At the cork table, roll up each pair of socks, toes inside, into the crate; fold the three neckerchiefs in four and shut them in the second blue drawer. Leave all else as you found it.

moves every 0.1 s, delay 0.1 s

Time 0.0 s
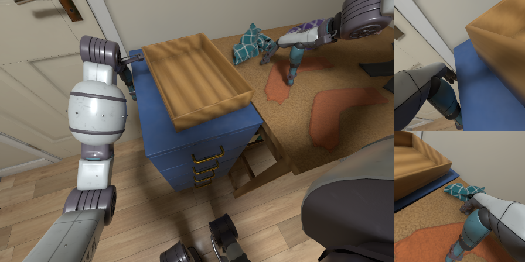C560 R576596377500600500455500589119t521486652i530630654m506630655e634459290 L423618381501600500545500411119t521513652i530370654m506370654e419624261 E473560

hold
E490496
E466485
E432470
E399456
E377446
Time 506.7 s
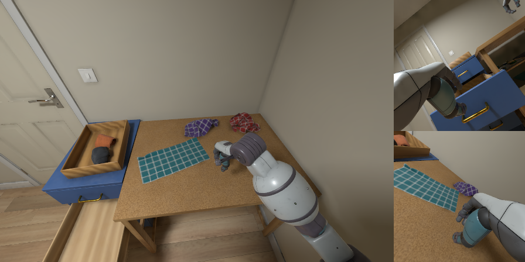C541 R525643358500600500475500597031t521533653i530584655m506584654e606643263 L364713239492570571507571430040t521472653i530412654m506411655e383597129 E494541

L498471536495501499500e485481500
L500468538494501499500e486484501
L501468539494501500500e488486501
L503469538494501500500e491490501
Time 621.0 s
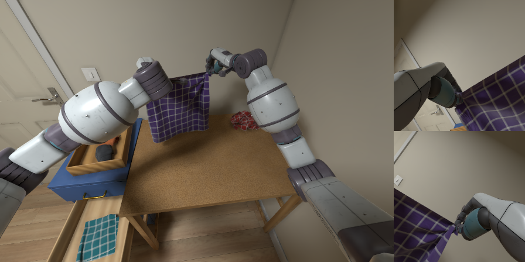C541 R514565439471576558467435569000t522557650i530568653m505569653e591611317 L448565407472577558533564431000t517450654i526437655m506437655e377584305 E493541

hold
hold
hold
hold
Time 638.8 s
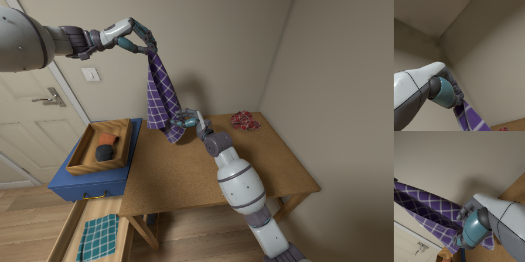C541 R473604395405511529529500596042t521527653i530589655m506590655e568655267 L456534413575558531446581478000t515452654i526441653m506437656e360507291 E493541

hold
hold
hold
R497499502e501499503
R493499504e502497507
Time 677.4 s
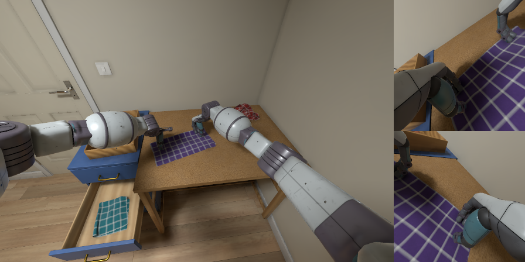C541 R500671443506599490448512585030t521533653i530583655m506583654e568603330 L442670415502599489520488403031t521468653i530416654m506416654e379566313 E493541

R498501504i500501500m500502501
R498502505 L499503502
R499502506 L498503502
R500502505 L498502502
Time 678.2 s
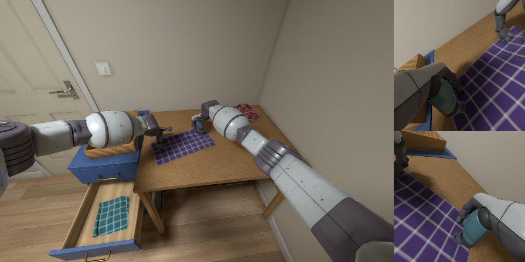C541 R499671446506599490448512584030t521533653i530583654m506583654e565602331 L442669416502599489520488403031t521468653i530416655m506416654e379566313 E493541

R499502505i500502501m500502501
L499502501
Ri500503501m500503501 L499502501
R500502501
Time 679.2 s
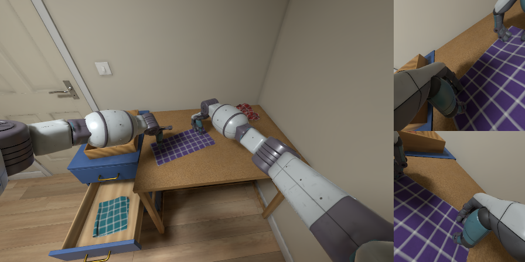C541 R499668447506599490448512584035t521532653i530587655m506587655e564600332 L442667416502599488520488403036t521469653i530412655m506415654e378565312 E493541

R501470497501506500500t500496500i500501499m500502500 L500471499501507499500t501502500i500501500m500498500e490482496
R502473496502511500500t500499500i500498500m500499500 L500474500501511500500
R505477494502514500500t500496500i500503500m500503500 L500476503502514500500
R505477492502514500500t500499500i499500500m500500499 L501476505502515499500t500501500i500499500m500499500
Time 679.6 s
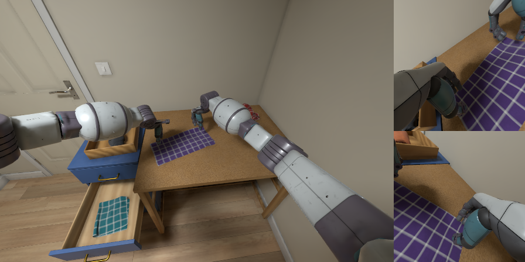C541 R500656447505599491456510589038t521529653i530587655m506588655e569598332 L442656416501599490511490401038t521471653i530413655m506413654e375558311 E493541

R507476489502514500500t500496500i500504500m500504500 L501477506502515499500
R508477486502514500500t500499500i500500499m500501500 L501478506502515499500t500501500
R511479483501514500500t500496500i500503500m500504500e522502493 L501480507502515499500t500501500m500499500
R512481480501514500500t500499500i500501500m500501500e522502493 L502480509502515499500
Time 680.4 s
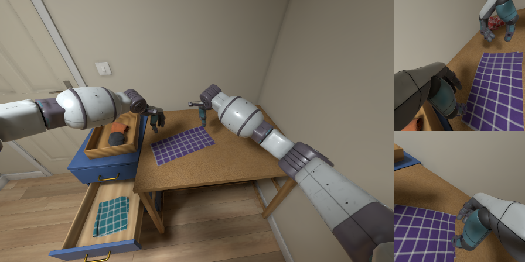C541 R507639434501600496494504600048t521524653i530592654m506592655e586601325 L442638422500600496468496405041t521473653i530411655m506411654e371551309 E493541

R519490469501514500500t500496500i500504500m500504499 L502491514502515500500i500499500m500499500e508503506
R521494467501514500500t501500500i501500500m500501500 L501493515502515500500e510505507
R519496471501512500500t500496500i500503500m500504500 L502495514502513499500
R514498478500509499500t500494500i500506500m500506500 L502498511501510499500
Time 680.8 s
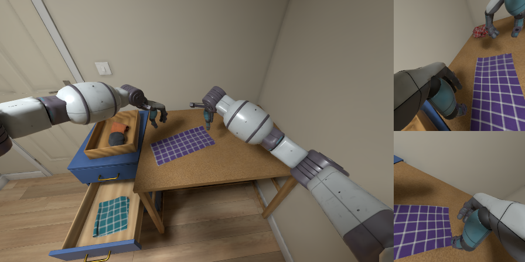C541 R515634421500600499515501599053t521521653i530595654m506595654e596605319 L444634428499600499449498414044t521474653i530410655m506410654e374553311 E493541

R508500487499505499500t500490500i500509500m500509500 L500501506501506500500
R502500495499502499500t500491500i500509500m500508500 L499501503
R500501499 L500500501500500500500
hold
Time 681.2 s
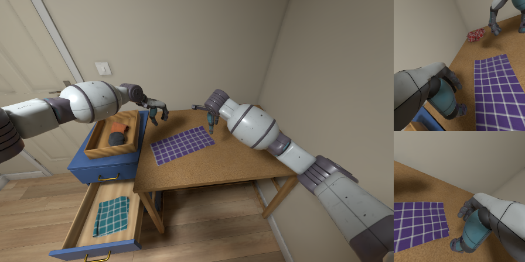C541 R519633415500600500524500597070t521513653i530603654m506603654e599607316 L444634431500600500441500420044t521474653i530410655m506410654e376556312 E493541

hold
B500501499
B500504497
B499508495
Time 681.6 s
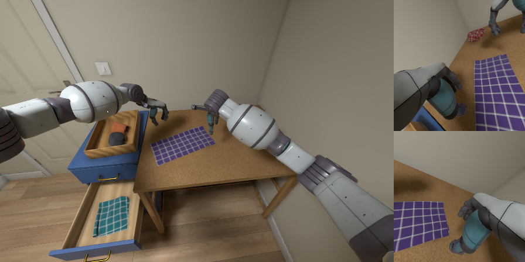C541 R519634415500600500523500597074t521511653i530606654m506605654e599607316 L444634431500600500441500419044t521474653i530410655m506410654e376556313 E493541

B499512492
B499515489
B498519486
B498523484
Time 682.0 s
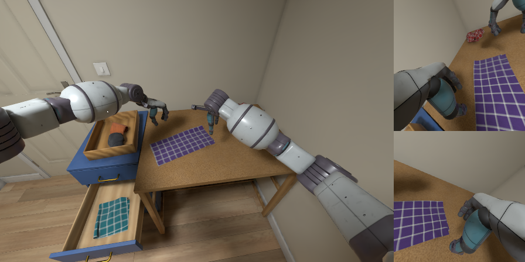C541 R519634415500600500523500597074t521511653i530606654m506605654e599607316 L444634431500600500441500419044t521474653i530410655m506410654e376556313 E493541

B498526482
B498529480
B497531478
L499501500 B497534477
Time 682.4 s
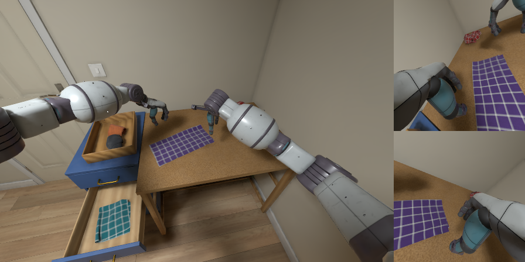C541 R519634415500600500523500597074t521511653i530606654m506605654e599607316 L444634431500600500441500419044t521474653i530410655m506410654e376556313 E493541

B497536475
B498538474
B498539472
B497540472
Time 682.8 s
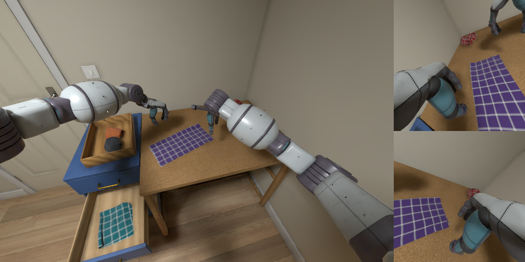C541 R519634415500600500523500597074t521511653i530606654m506605654e599607316 L444634431500600500441500419044t521474653i530410655m506410654e376556313 E493541

B497541471
B497542471
B497542470
B497541471
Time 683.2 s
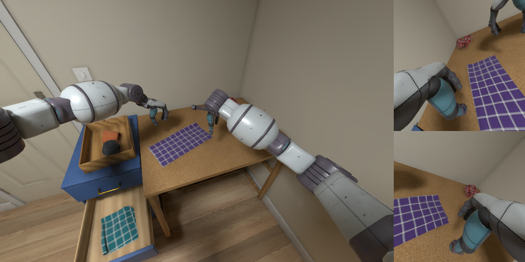C541 R519634415500600500523500597074t521511653i530606654m506605654e599607316 L444634431500600500441500419044t521474653i530410655m506410654e376556313 E493541

B497541472
B497540473
B497538473
B498536474
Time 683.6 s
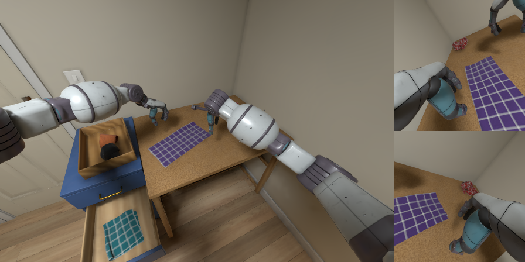C541 R519634415500600500523500597074t521511653i530606654m506605654e599607316 L444634431500600500441500419044t521474653i530410655m506410654e377556313 E493541

B498535475
B498532477
B498530479
B498527482
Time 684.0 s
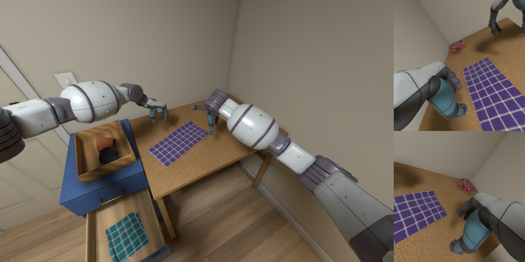C541 R519634415500600500523500597074t521511653i530606654m506605654e599607316 L444634431500600500441500419044t521474653i530410655m506410654e377556313 E493541

B498524484
B498520486
B498516488
B499513491
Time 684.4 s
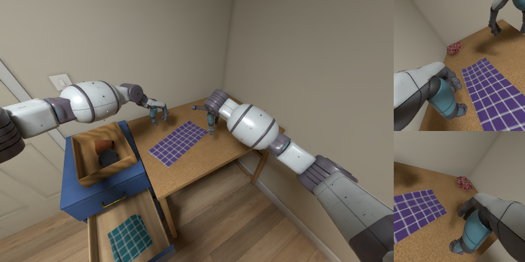C541 R519634415500600500523500597074t521511653i530606654m506605654e600607316 L444634431500600500441500419044t521474653i530410655m506410654e377556313 E493541

B499509493
B500505496
hold
hold
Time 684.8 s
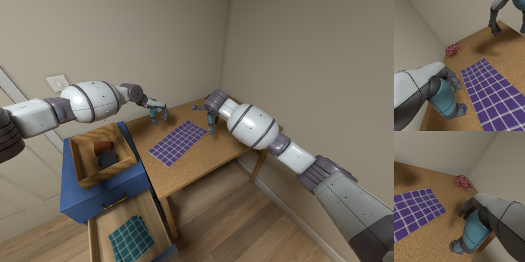C541 R519634415500600500523500597074t521511653i530606654m506605654e599607316 L444634431500600500441500419044t521474653i530410655m506410654e377556313 E493541

hold
hold
hold
hold
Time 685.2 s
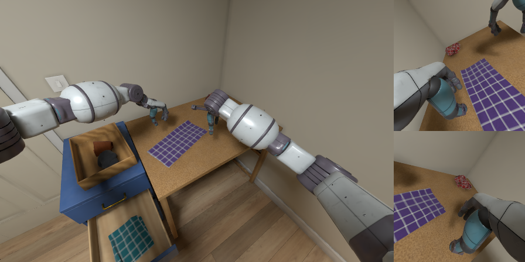C541 R519634415500600500523500597074t521511653i530606654m506605654e599607316 L444634431500600500441500419044t521474653i530410655m506410654e376556312 E493541

E511511
E528530
E542544
E539542
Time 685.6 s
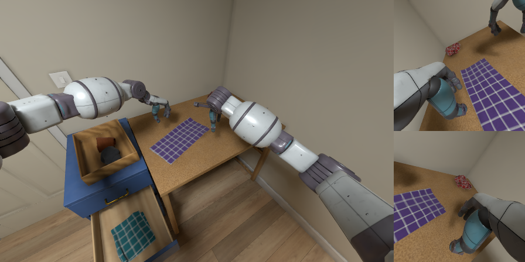C543 R525633415500600500527500596074t521511653i530606654m506605654e602606313 L451633433500600500438500421044t521474653i530410655m506410654e379555317 E495543

hold
hold
hold
hold
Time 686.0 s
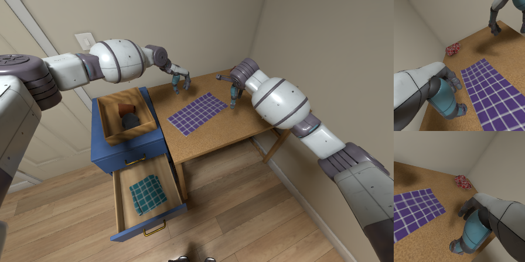C551 R549631411500600500539500592074t521511653i530606654m506605654e612604300 L478631439500600500428500430044t521474653i530410655m506410654e391553333 E503551

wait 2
L501501501
R497502499 L505506503
R494504497500501500500 L510512506
R491506495500502500500 L514519509500501500500
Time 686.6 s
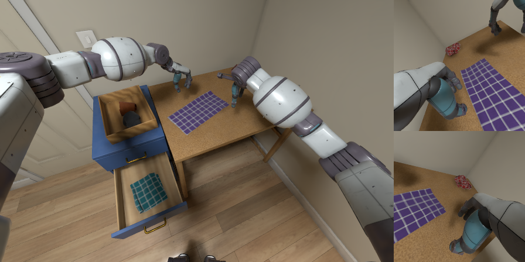C552 R550631411500600500540500592074t521511653i530606654m506605654e612604300 L479631440500600500428500430044t521474653i530410655m506410654e393553334 E503552

R490507495500502500500 L516524511
R489508495500502500500 L517526511500501500500
R489509494500502500500 L515527510501501500500
R488509494500503500500 L511527508e521515505
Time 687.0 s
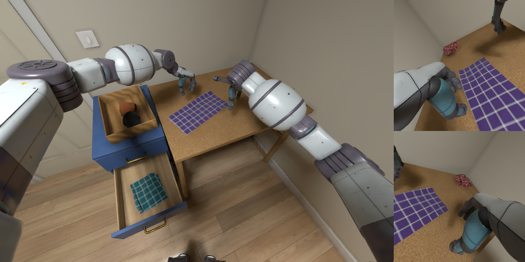C552 R546633409500600500542500591074t521511653i530606654m506605654e609606300 L485640444500600499427499431044t521474653i530410655m506410654e402560337 E503552

R488509495 L508528505501501500500e519515503
R488509495500502500500 L506528504e517516502
R489510495 L504529502
R489513495 L503532501
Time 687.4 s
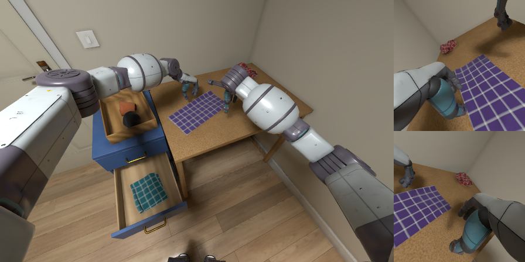C552 R541637407500600500545500589074t521511653i530606654m506605654e606609300 L489651447500600500426500432044t521474653i530410655m506410654e410567338 E503552

R489512496 L502529501
R491510496 L501524501
R493507497 L501518500
R497503499 L499509500
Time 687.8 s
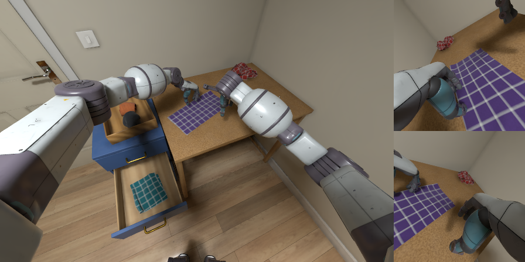C552 R536642405500600500545500589074t521511653i530606654m506605654e604612299 L490663447501600500426500432044t521474653i530410655m506410654e416574338 E503552

hold
hold
hold
hold
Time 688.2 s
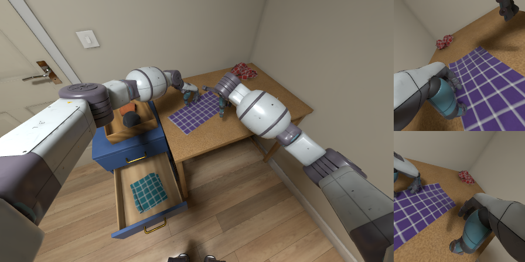C552 R536643404500600500545500589074t521511653i530606654m506605654e603612299 L490666447500600500426500432044t521474653i530410655m506410654e416576337 E503552

L501501500
L500503500
L500504500
L500504500
L501502500
